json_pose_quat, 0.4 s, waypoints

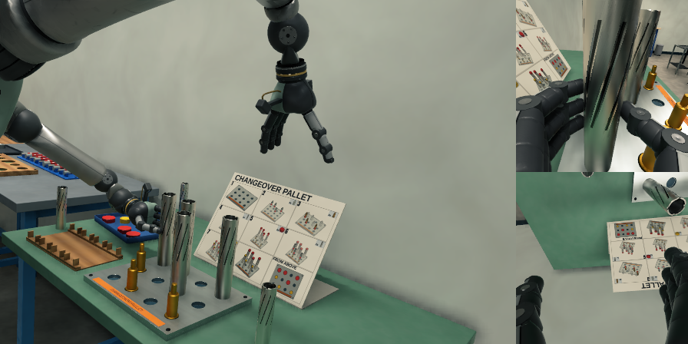R 562 -426 425, 35 0 -94, 1 100 0, 126, tips 0 -75 145, 23 74 147, 0 74 147, -23 74 147. L 574 0 121, 1 -99 -11, -100 0 -1, 34, tips 0 27 144, 23 -25 146, 0 -25 147, -23 -25 147. Base. Camera -161 -928 524, 76 63 -18, 65 -75 12
{"right": {"position": [0.562, -0.426, 0.425], "rotation": [0.177, 0.003, 0.984, 0.002], "gripper": 0.126, "thumb": [0.000, -0.075, 0.145], "index": [0.023, 0.074, 0.147], "middle": [0.000, 0.074, 0.147], "ring": [-0.023, 0.074, 0.147]}, "left": {"position": [0.574, 0.000, 0.121], "rotation": [0.468, 0.524, -0.528, 0.477], "gripper": 0.034, "thumb": [0.000, 0.027, 0.144], "index": [0.023, -0.025, 0.146], "middle": [0.000, -0.025, 0.147], "ring": [-0.023, -0.025, 0.147]}, "base": [0.000, 0.000, 0.000]}

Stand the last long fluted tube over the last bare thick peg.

{"left": {"rotation": [0.467, 0.525, -0.528, 0.477], "gripper": 0.035, "thumb": [0.000, 0.028, 0.145], "index": [0.023, -0.026, 0.146], "middle": [0.000, -0.026, 0.147], "ring": [-0.023, -0.026, 0.147]}}
